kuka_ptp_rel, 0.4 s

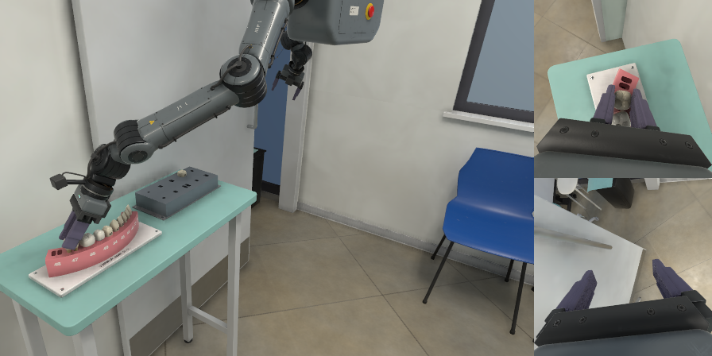R joints 85 35 -126 132 -84 -58 77, 360 -243 253, 51 -19 -84, -77 -54 -35, 94. L joints -33 40 39 59 -24 -28 -103, 126 845 91, 14 53 -83, 97 -25 0, 28. Torso joints 687. Base. Camera -683 1121 618, 57 -70 -42, -76 -65 6

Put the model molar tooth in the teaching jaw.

R: PTP_REL {A1 0.02, A2 0.04, A3 0.00, A4 0.01, A5 0.02, A6 0.00, A7 -0.05}
L: PTP_REL {A1 1.31, A2 0.15, A3 -1.41, A4 -2.09, A5 1.06, A6 1.08, A7 -0.63}
L: GRIP(38.1)
